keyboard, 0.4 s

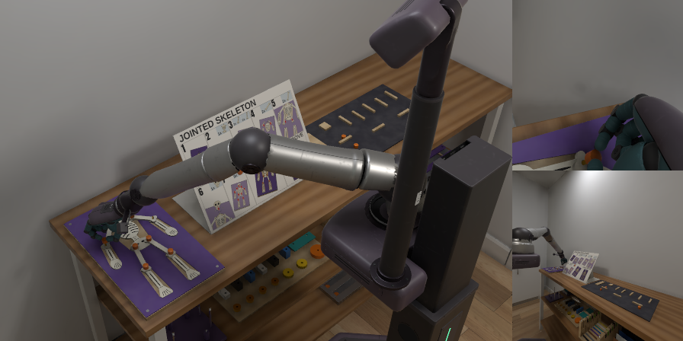R -405 1323 1206, -9 99 4, -98 -10 16, 3, tips 18 33 107, 19 58 108, 7 44 68, -10 41 60, -22 40 54. Base. Camera 1364, 0 66 75, 100 0 0

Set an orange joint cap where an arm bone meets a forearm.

> f6 x3
